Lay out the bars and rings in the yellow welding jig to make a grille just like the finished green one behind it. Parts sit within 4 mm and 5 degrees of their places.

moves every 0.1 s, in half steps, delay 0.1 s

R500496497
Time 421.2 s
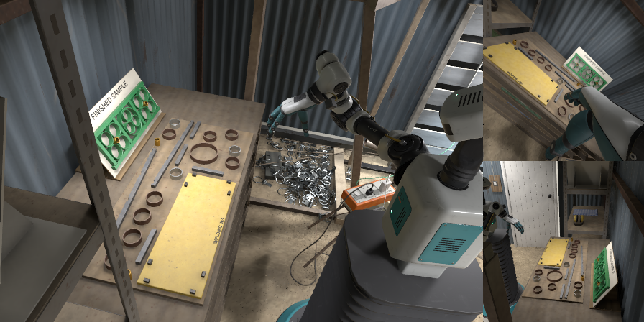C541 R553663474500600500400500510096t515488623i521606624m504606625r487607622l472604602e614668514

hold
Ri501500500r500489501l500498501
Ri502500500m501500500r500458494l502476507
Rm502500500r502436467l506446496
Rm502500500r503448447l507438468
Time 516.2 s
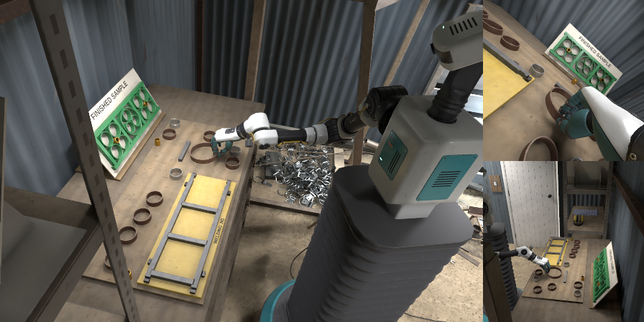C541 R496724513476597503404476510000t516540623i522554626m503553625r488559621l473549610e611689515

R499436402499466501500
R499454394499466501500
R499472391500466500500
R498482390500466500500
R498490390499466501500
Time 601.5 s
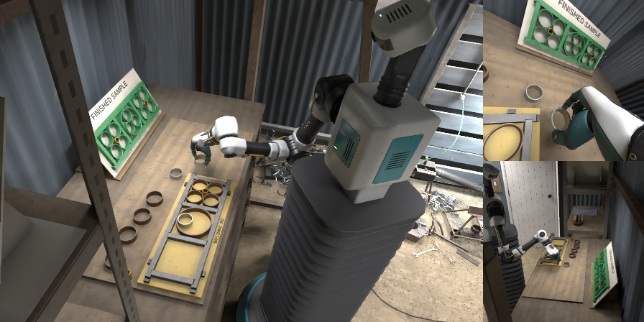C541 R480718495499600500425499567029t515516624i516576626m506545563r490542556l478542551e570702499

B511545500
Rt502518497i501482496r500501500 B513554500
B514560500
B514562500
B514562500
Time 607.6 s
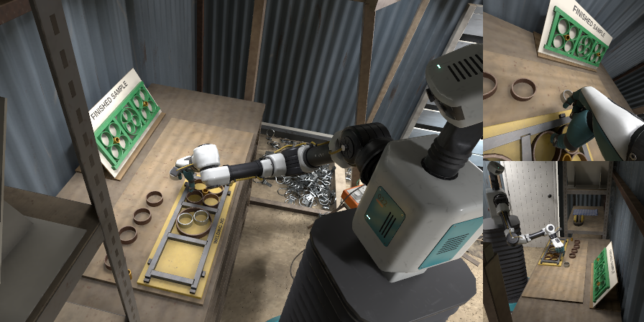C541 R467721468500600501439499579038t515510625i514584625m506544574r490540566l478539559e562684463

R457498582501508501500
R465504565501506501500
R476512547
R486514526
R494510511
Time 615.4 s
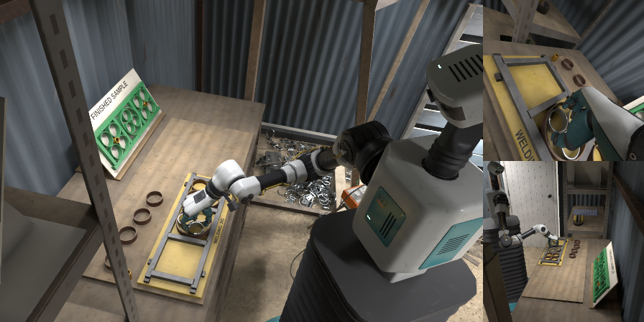C541 R482725422498600500405498469034t515513624i515581626m506544571r490540562l479539556e578689463

R468478525499526499500t500493500i500508500r500500502
R452490540501536499500t500493500r500500502l501500502
R435496553501540499500
R425498560500540500500
R420498564500540500500l500500501
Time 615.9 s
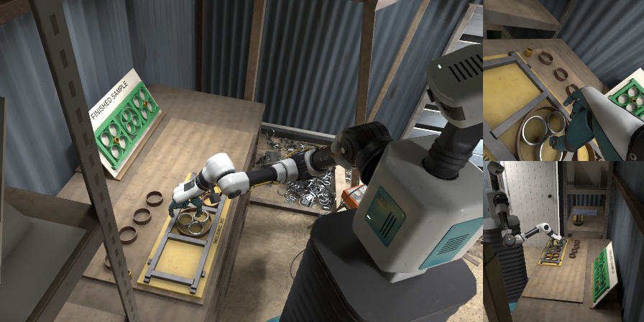C541 R471721432499600499400499494045t515506624i515588626m506543574r490540566l479539559e571689462

R419498565501542501500
R419498565501542501500
R423498564501542501500
R430496557503538500500
R442496549503534500500
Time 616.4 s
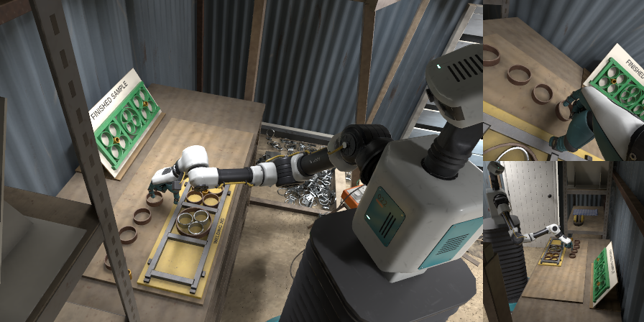C541 R451722448499600499404499529046t515505624i515588626m506543574r490540566l479539560e556689453

R455502537501526501500
R467508529501518501500
R481512515501510501500
R491508508
hold
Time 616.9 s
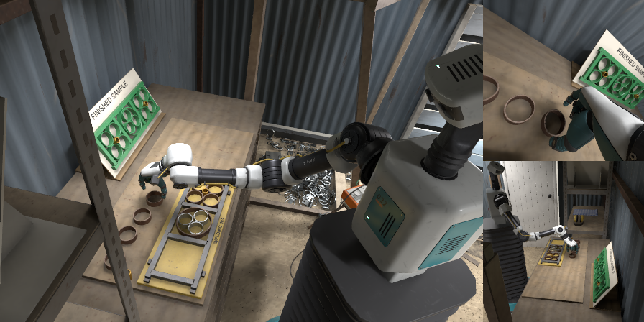C541 R442724456499600500411500545046t515505624i515588626m506543574r490540566l479539560e545687445

R501498499
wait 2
R501496499
R501500499
R504506499
R504516499
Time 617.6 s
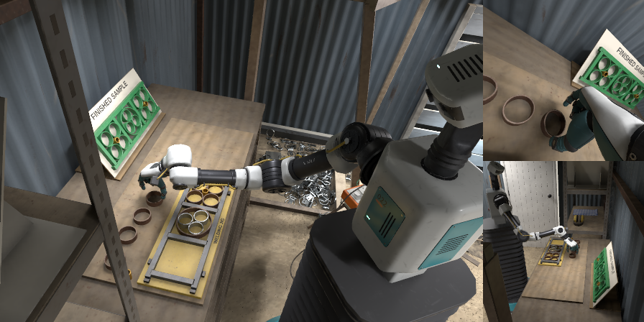C541 R442724456499600500411499545046t515505624i515588626m506543574r490540566l479539560e545687445

R504526499
R503524497501500501500
R503516497
R501506499t500512500i500489500
R501502499
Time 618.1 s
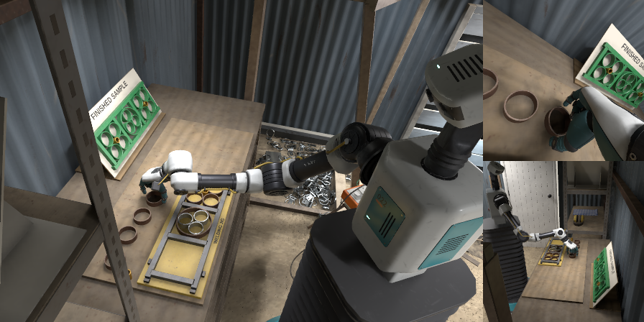C541 R442730456498600501411498545046t515505624i515588626m506543574r490540566l479539560e546689443

R501500499i500490500
Rt500502500i500499500r500500499
Rt501509499i501492499m500500498r500500497l500501498
Rt501516498i501486498m500500497l501500497
Ri501485498m500500497r500500497l501501497
R503496497500498500500t501519498i501482498m500500497r500500497l501501497
R506484492500492500500m500500497r500500497
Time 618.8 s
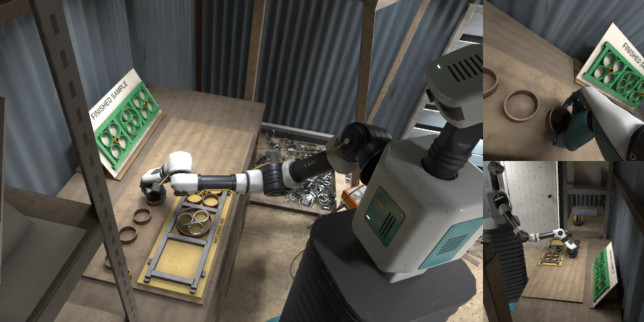C541 R442731456498600501411498545035t515512624i515581625m506543571r490540563l479540557e546689443

R513468482500486500500m500500497r500500497l500500498
R524446467500476500500m500500497r500500497l500500498
R535436450500466500500
R547442436500460500500m500500497r500501497l500501498
R555458424500458500500
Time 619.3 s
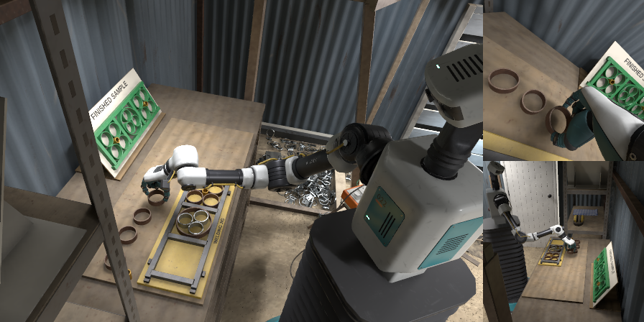C541 R447721449498600501404498527035t515512624i515582625m506543567r490540559l479540553e550689448

R559476417499458499500
R561488416499460499500m500501498r500501499l500501498
R561496416499460499500
R559498414499460501500
R559496414499458501500m500501499r499501499
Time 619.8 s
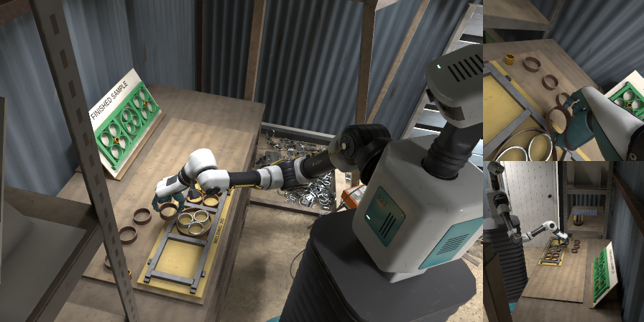C541 R461718429498600500400498493035t515512624i515581625m506544563r490541557l478542551e559692452

R558496415499458499500
R558496418499460499500
R555498421499460499500
R549498429500462500500
R540498440500466500500
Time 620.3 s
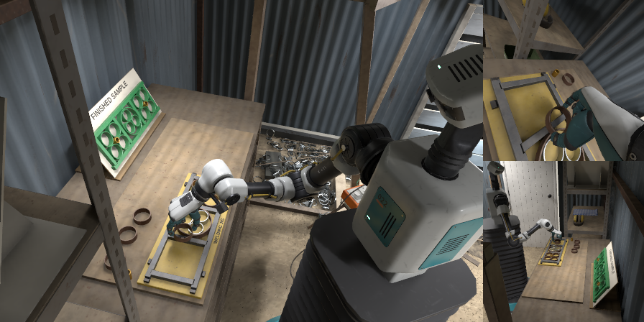C541 R475718409498600499408498460036t515512624i515581625m506545563r490542556l478542551e567697446

R533506453500474500500
R524514464499482499500
R515514478
R506510489
R503504494
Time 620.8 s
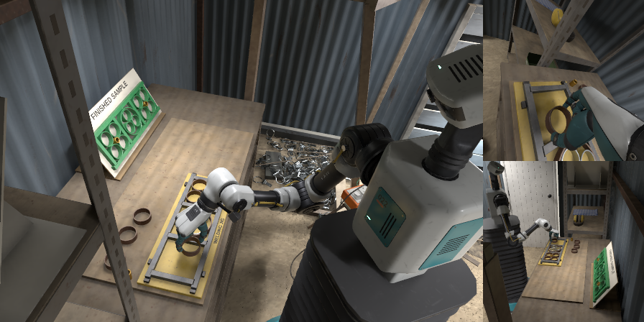C541 R481720400499600499416498445036t515512624i515581625m506545563r490542556l478542551e571701438

hold
hold
hold
R500504497500498500500
R500510497
R501516499
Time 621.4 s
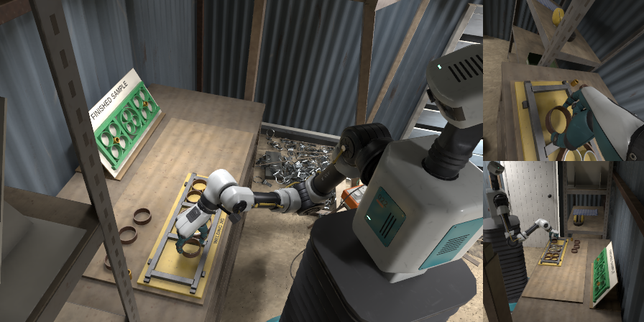C541 R481722400499600498417498445036t515512624i515581625m506545563r490542556l478542551e572702437

R503516500
R506516500
R507512502
R506508500t500518497r500501500
hold
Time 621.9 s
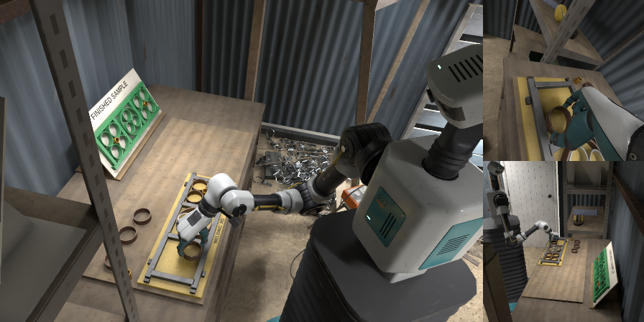C541 R482726401499600498417498445036t515512624i515581625m506545563r490542556l478542551e574702437

R501500499
R501498499
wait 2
Rt501514499i502486499
Rt500505500i500495500
R501494499t500499500i500501500
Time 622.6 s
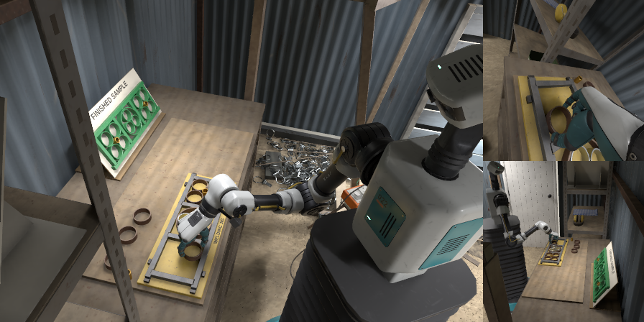C541 R482727401499600498417498445036t514513624i515582626m506545563r490543556l478542551e575702437

Rt500497500i499503500
Rt500496500i500504500
hold
Ri500501500
Rt501496500
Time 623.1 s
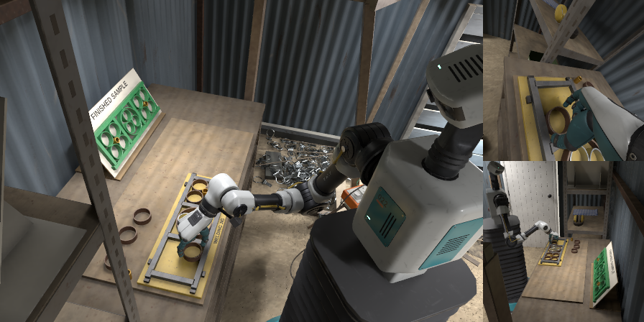C541 R482726401499600498417498445040t513510624i515586626m506545563r490543556l478542551e574702438

R500492497
R499480499501502501500t501496500
R490472507501510501500m500499503r500499502l500499501
R477472516500520500500t501500500m500499506r500498504l501498505
R457480530501530499500t500498500i500502500r500499503l500499504
R439488543501534499500m500500506r500499506l501498504
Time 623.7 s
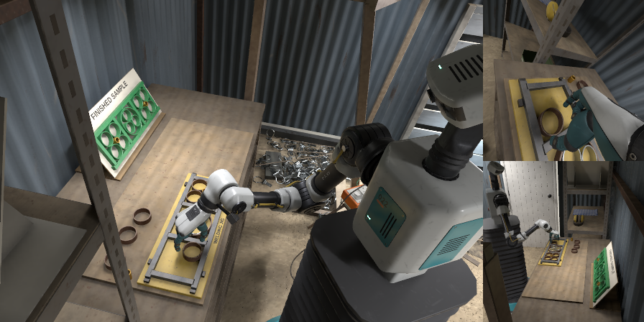C541 R479722403499600499412498452043t515507624i515586626m506544567r490541559l478540553e572702438

R426494553500538500500t500499500m500500506l500499504
R418496558500538500500m500499505r500499505l501499504
R416496560501538501500r500500502l500500503
R415496561501538501500m500500501r500500502
R415498561501540501500
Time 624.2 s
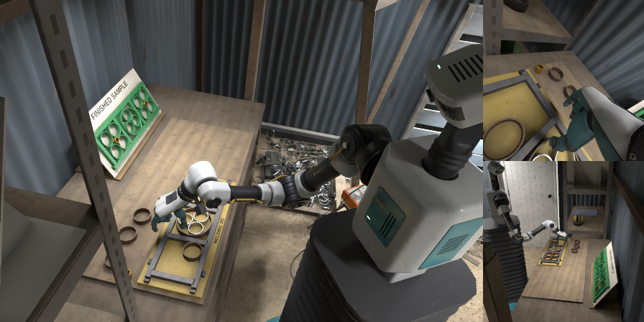C541 R458721419499600499401499485045t515506624i515588626m506543574r490541565l478539559e557697439

R416496560501540501500
R423496556501538501500
R433498549501534501500
R444502539503528500500
R460508527503518500500
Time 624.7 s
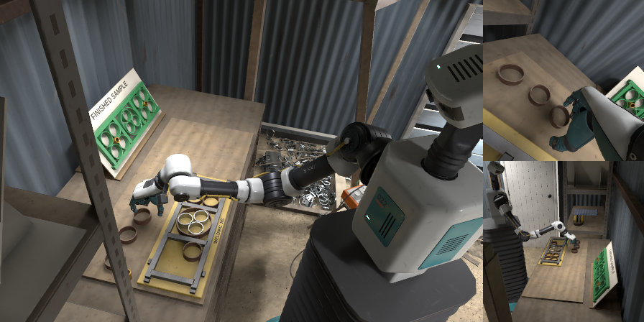C541 R441721432499600499401500514045t515506624i515588626m506544574r490541566l478539559e545692435

R474510516501510501500
R487510510
R497506503
hold
hold
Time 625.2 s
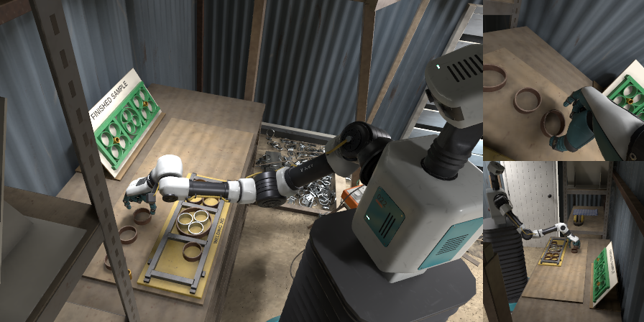C541 R435724435499600500402499520045t515506624i515588626m506544574r490541566l478539559e539689432

hold
R503496500
R503502500501502501500
R503510500
R504522499
R503526500
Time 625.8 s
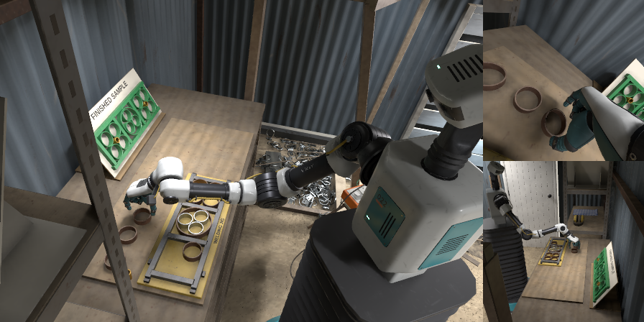C541 R435726435499600501402498521045t515506624i515588626m506544574r490541566l478539559e540689431

R504522499
R503512497t500506500i500496500
R503504497t500512500i500490500
R501500499i500490500
Rt500501500i501500500
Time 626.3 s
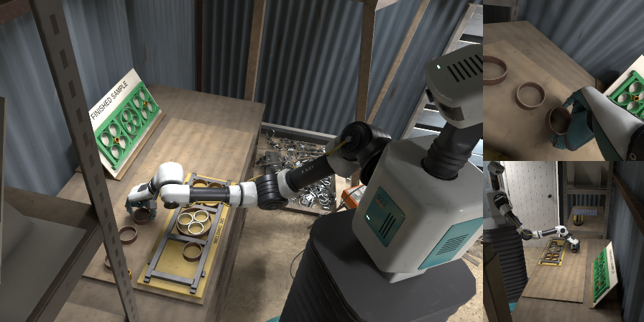C541 R436731435499600501402499521037t515511624i514583626m506544574r490541566l478539559e540690430

Rt500506500i501495500m500500498r500500499l501500499
Rt501513499i502488499m500500497r500500497l501500497
Rt501516498i501484498m500500497
Rt501518498i501482498m500500497r500500497
R506490495500496500500t501518498m500500497r500500497l501501498
R510476490500488500500m500500497l501501498
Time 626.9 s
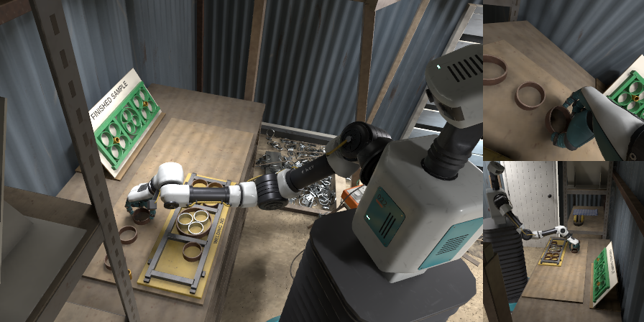C541 R436731435499600501402499521035t515513624i515582625m506544571r490540563l479539556e540690430

R520458481500478500500m500500497r500500497l500501498
R531442468500468500500
R545444455499462499500i502482498m500500497r500501497l500500498
R555456442499458499500
R566474433499458499500t501518497m500500497r500501498l500501498
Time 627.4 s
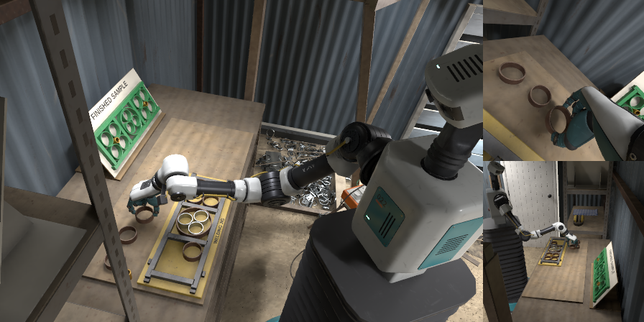C541 R441722430499600501400499501035t515513625i515582626m506544566r490541559l479540554e544691435

R569486430500458500500
R567494431500460500500m500501498r500501498l500501499
R564496434499460499500
R558496440499460499500
R550496448499462499500
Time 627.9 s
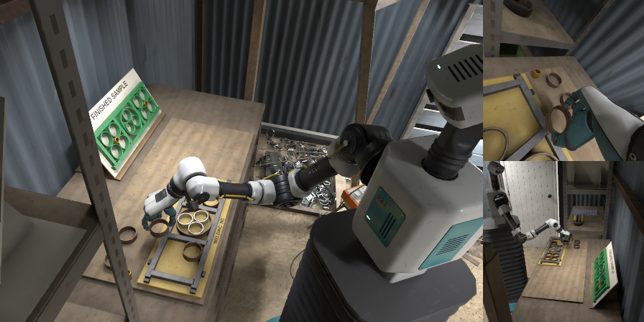C541 R456719414499600500406499467035t515513624i515582626m506545563r490542556l478541551e554696437

R541500459499468499500
R532504467499476499500
R522508477500486500500
R512508486
R506506495
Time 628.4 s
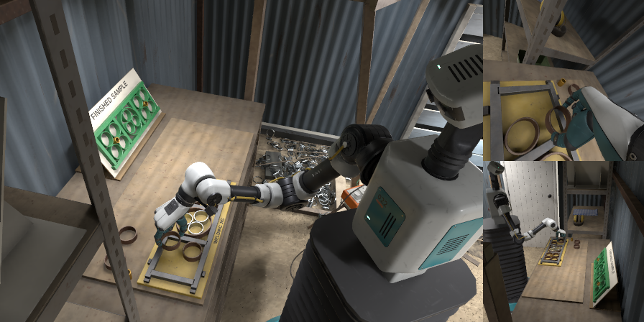C541 R465720404499600500416499445035t515513624i515582626m506545563r490542556l478541551e558698436

R503502497499500499500
hold
hold
hold
R501500499
R501504499
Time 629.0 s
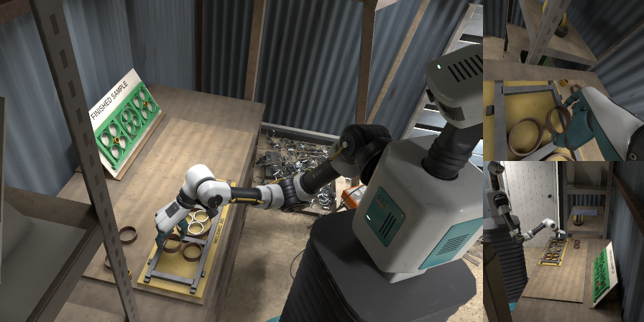C541 R466721404500600499417499445035t515513624i515582626m506545563r490542556l478541551e559698436

R503508497
R504506499
R506502497
R509500497
R507500496
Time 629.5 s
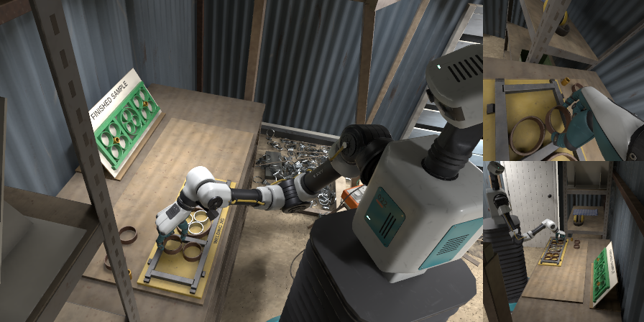C541 R467723404500600499417499445035t515513624i515582626m506545563r490542556l478541551e560699436

R506504497
R503508500
R501514501
R501512501
R501508501
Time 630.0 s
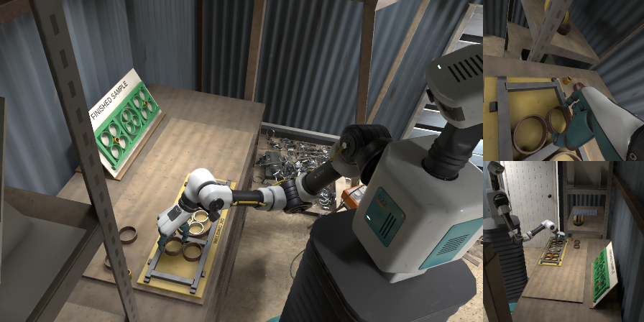C541 R467725404500600499417499445035t515513624i515582626m506545563r490542556l478541551e561699436

hold
hold
R501496499501500501500
hold
hold
